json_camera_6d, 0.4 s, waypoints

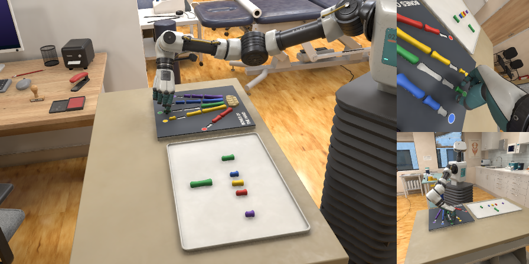R -114 -87 1354, -12 86 50, 11 52 -85, 13, tips 15 27 124, 15 68 125, 7 44 68, -10 41 61, -22 40 55. Base. Camera 1458, -6 -85 -52
{"arm": {"position": [-0.114, -0.087, 1.354], "rotation": [0.986, 0.044, 0.160, 0.114, 0.516, -0.849], "gripper": 0.013, "thumb": [0.015, 0.027, 0.124], "index": [0.015, 0.068, 0.125], "middle": [0.007, 0.044, 0.068], "ring": [-0.010, 0.041, 0.061], "little": [-0.022, 0.040, 0.055]}, "base": [0.000, 0.000, 0.000]}

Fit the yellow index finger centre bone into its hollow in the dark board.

{"arm": {"position": [-0.115, -0.095, 1.338], "rotation": [0.986, 0.049, 0.158, 0.110, 0.517, -0.849], "gripper": 0.005, "thumb": [0.016, 0.036, 0.122], "index": [0.016, 0.063, 0.124], "middle": [0.006, 0.043, 0.072], "ring": [-0.010, 0.041, 0.064], "little": [-0.021, 0.039, 0.058]}, "base": [0.000, -0.001, 0.000]}
